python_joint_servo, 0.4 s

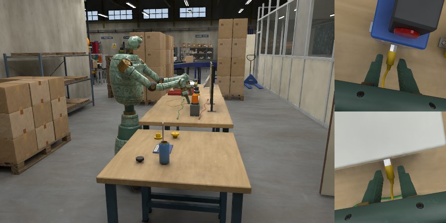R joints 50 -13 -20 55 28 -99 53, 620 -43 921, 35 1 -94, 2 -100 0, 28. L joints 47 21 6 57 47 -99 16, 612 442 921, 35 1 -94, 2 -100 -1, 28. Torso joints 399. Base. Camera 787 -2437 1406, -15 96 -23, 99 16 -1
right.servo_j([0.871, -0.229, -0.354, 0.956, 0.488, -1.729, 0.934])
right.gripper.move(0.028)
left.servo_j([0.812, 0.360, 0.100, 1.002, 0.814, -1.731, 0.274])
left.gripper.move(0.028)
torso.move(0.399)
base.move(0.000, 0.000, 0.000)

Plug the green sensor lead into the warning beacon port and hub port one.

right.servo_j([0.776, -0.230, -0.267, 1.194, 0.478, -1.947, 1.062])
left.servo_j([0.735, 0.317, 0.160, 1.224, 0.810, -1.915, 0.506])
base.move(0.000, 0.000, -0.001)
